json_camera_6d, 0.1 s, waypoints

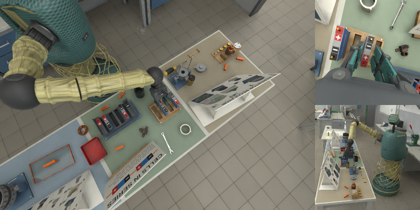R 28 -7 889, 19 56 81, -82 54 -19, 31. Base. Camera 960, 1 -30 -95
{"arm": {"position": [0.028, -0.007, 0.889], "rotation": [0.544, 0.627, -0.558, -0.818, 0.544, -0.185], "gripper": 0.031}, "base": [0.000, 0.000, 0.000]}

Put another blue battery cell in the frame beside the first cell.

{"arm": {"position": [0.028, -0.001, 0.908], "rotation": [0.551, 0.622, -0.557, -0.813, 0.552, -0.187], "gripper": 0.031}, "base": [0.000, 0.000, -0.001]}
